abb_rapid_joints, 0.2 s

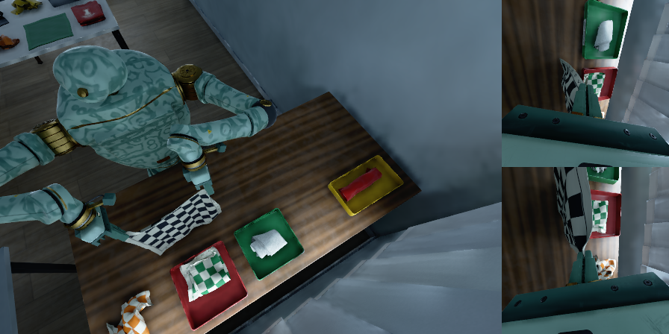R joints 136 51 -105 122 -106 83 -55, 484 -166 314, 37 21 -90, 90 16 41, 2. L joints 104 33 -67 118 132 -138 34, 483 119 313, 39 -1 -92, 91 -16 38, 2. Torso joints 256. Base. Camera 757 117 1005, -37 21 -91, 50 87 0
T_ROB_R: MoveAbsJ [136.0,51.1,-104.9,122.1,-105.6,82.8,-54.8], vmax, fine, tool0;
T_ROB_R: g_MoveTo 2.0;
T_ROB_L: MoveAbsJ [103.7,32.6,-66.7,118.2,132.5,-138.0,33.6], vmax, fine, tool0;
T_ROB_L: g_MoveTo 1.9;
Set_torso [255.8];
Set_base [0.0,0.0,0.0];

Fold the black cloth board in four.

T_ROB_R: MoveAbsJ [135.7,51.7,-105.1,123.7,-103.8,84.2,-54.1], vmax, fine, tool0;
T_ROB_R: g_MoveTo 3.5;
T_ROB_L: MoveAbsJ [104.0,33.1,-67.9,119.4,135.7,-137.1,35.7], vmax, fine, tool0;
T_ROB_L: g_MoveTo 3.4;
Set_base [0.0,0.1,0.0];
